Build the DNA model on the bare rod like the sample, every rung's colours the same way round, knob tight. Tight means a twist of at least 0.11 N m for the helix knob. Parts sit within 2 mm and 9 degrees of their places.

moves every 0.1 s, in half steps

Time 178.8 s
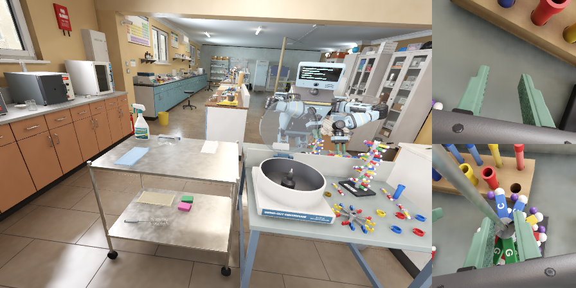C523 R701614565521573435405500470023e613560606 L747637558508587451401500485036e813561590

hold
hold
R500500500500500500500
hold
hold
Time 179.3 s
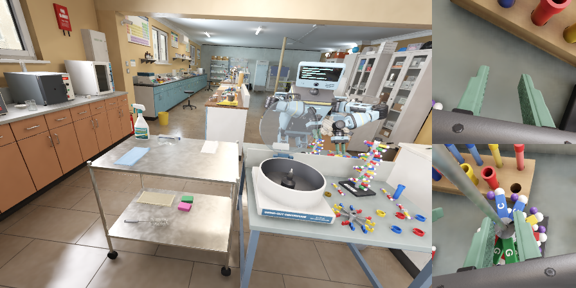C523 R701614565521573435405500470023e614560606 L747637558508587451401500485036e813561590

hold
R500500498500500500513
hold
hold
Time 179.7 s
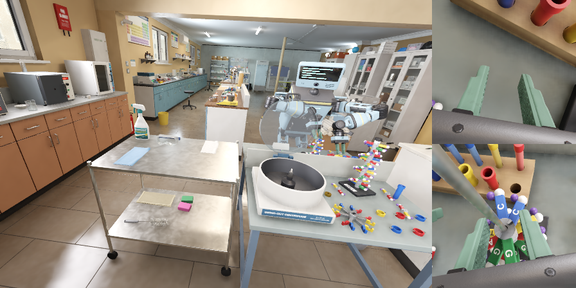C523 R701614565521573435405500470036e614560606 L746637558508587451401500485036e813561590

R500500500
R500498502
R496484513
R491464525
R486450534502500502500
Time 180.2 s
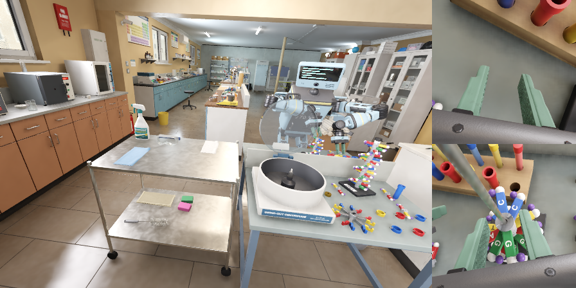C523 R700609568521573435405500470036e612558607 L746637558508587451401500485036e813561590

R481446535506502501500e481456521
R463448527512504502500
R444454520519506506500
R432460505517510504500
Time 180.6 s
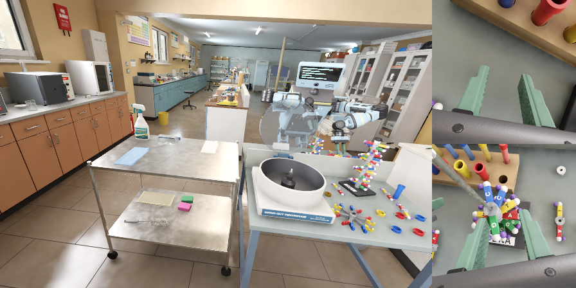C523 R691598573516580442404500473036e606550613 L747637558508587451401500485036e813561590

R428468490508516501500
R425482470498516500500e457500540
R423496450492514501500e459510538
R418508432492510499500e459522538
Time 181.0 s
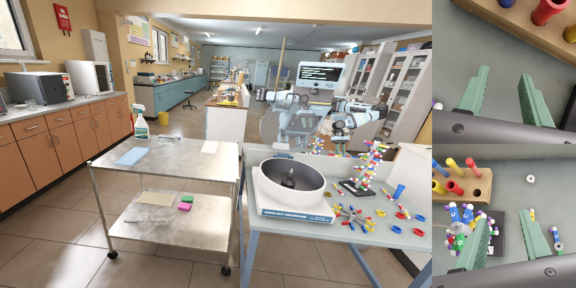C523 R676595567510579440401500483036e596549622 L747637558507587451401500485036e813561590

R415518425492506499500e462530535
R414524419492504499500
R419526420494502499500
R426528427496500499500
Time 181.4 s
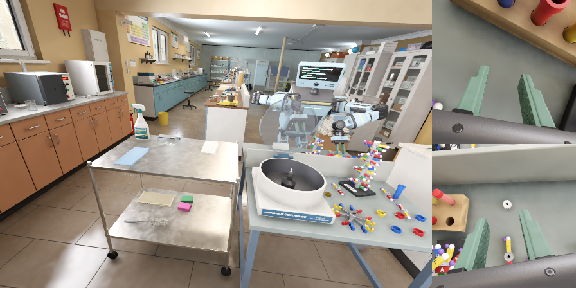C523 R657600548509576436401500486036e589556629 L746637558508587451401500485036e813561590

R435524438496500499500
R449518450496500501500
R465512462496500501500e500502502
R479506479
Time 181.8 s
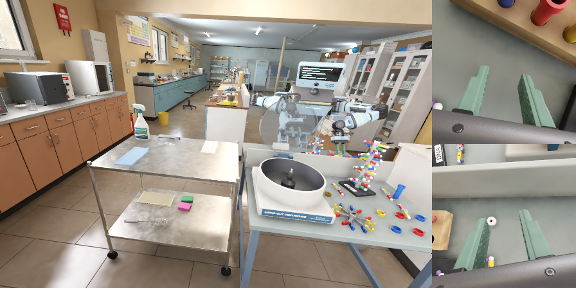C523 R647604538509575434401500486036e587560630 L746637558508587451401500485036e813561590

hold
R500500500
hold
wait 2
B502500503
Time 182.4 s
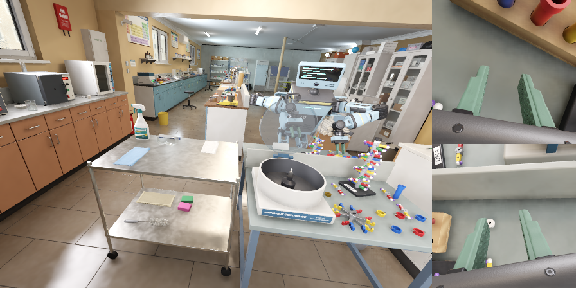C523 R647604538509574434401500486036e587559630 L747637558508587451401500485036e813561590

B508502514
B517506531
B526510548
B533512559
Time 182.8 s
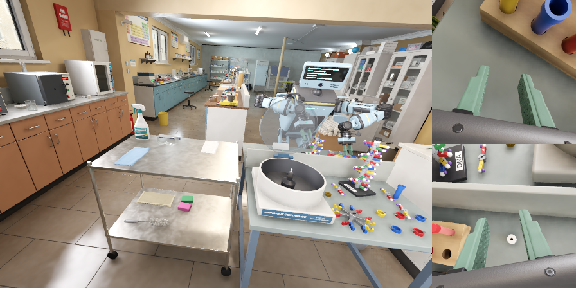C523 R665604523516574435403500475036e594559613 L762637553513587452403500475036e823561591

B535513564
B534512562
B530511554
B522508541
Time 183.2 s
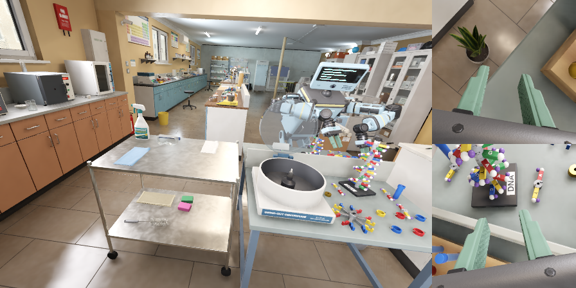C523 R696604503526575439408500461036e615559577 L788638548520587455408500460036e844561597

B513505524
hold
hold
hold
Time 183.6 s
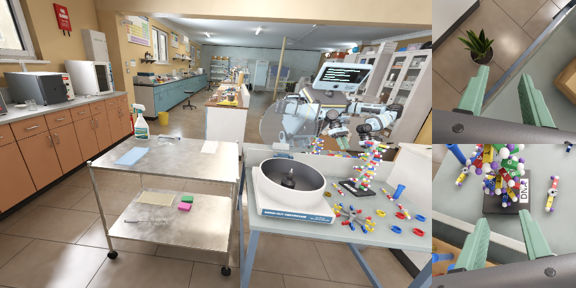C523 R705604499529574440410500457036e621559569 L794637548522587456410500456036e849561599

hold
hold
hold
hold
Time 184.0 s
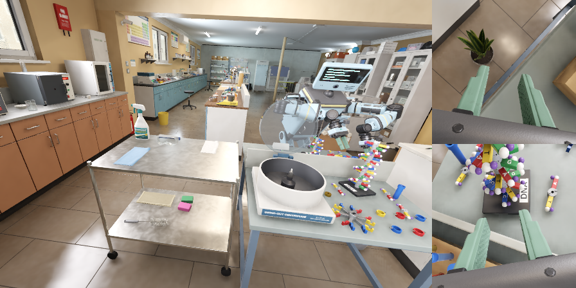C523 R705604499529574440410500457036e621559569 L794637548522587456410500456036e848561599

R485518480506500503500
R468538456513502506500
R455552433515510506500
R451556420513516504500
